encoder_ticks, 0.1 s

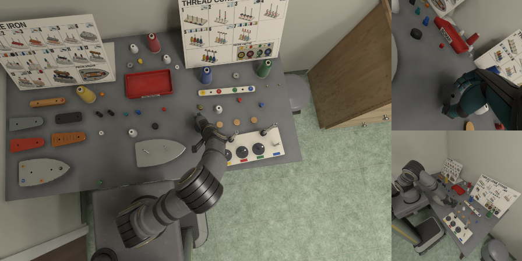R joints 71 44 21 116 69 21 -134, 378 -236 30, 0 0 -100, 98 21 0, 45, tips 13 10 104, 18 68 105, 3 67 106. Torso joints 596. Base. Camera 152 -180 1095, 19 -3 -98, -15 -99 0
2859,2544,2290,3373,2834,2290,520,45,13,10,104,18,68,105,3,67,106,596,0,0,2048

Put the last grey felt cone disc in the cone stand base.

2855,2431,2253,3419,2774,2358,606,30,13,27,102,18,57,104,3,60,104,596,0,0,2048
